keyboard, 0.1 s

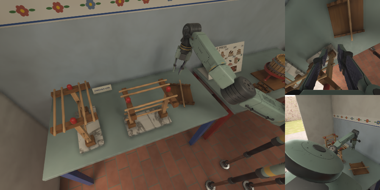R 227 532 660, -10 99 -5, 95 8 -30, 27. Base. Camera 1590, 0 76 64, 100 0 0

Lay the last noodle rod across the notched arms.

> d13 f18 w7 i1 q3 l1
